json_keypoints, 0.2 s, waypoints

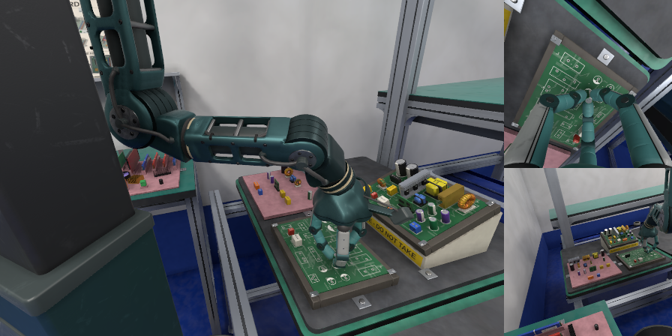R 164 -290 -6, -2 -3 -100, -69 73 -1, 8, tips 0 -11 151, 11 6 152, -11 6 151. Base. Camera -208 -304 334, 83 40 -40, 41 -91 -6
{"arm": {"points": [166.7, -286.3, 114.3, 173.6, -300.0, -5.5, 154.6, -280.0, -5.7], "thumb": [0.0, -11.3, 151.3], "index": [10.9, 6.3, 151.8], "middle": [-10.8, 6.2, 151.4]}, "base": [0.0, 0.0, 0.000]}

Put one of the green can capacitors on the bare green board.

{"arm": {"points": [166.5, -284.6, 112.3, 176.5, -303.2, -7.2, 151.6, -277.0, -7.9], "thumb": [0.0, -16.3, 151.7], "index": [14.7, 8.3, 152.1], "middle": [-13.7, 7.8, 151.7]}, "base": [1.2, 0.0, 0.001]}
